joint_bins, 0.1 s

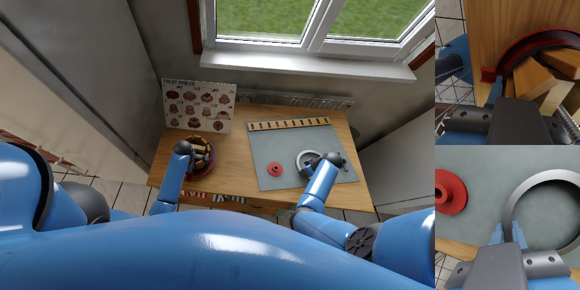R joints 32 10 75 8 -82 -71, 457 -417 33, 13 9 -99, 62 -79 0, 22. L joints -5 -7 100 0 -94 90, 390 188 60, -1 0 -100, 100 -9 -1, 24. Torso joints 783. Base. Camera 95 7 910, 47 6 -88, 12 -99 0

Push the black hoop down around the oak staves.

128 128 128 128 128 128 1 128 128 128 128 128 128 58 128 128 128 128
